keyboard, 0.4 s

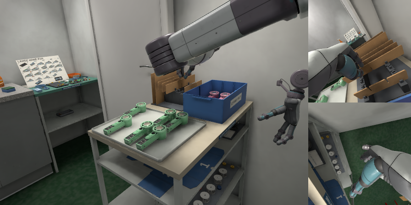R 504 448 810, -81 58 -11, 58 81 -9, 119, tips 21 -14 152, 30 130 154, 6 130 155. L 160 240 1151, -23 96 18, 73 30 -62, 6, tips 21 -44 153, 33 -71 155, 10 -71 154. Base. Camera 1237, -2 33 94, 100 7 0

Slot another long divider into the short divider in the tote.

L> a19 f1 w20 i1 j1 x1
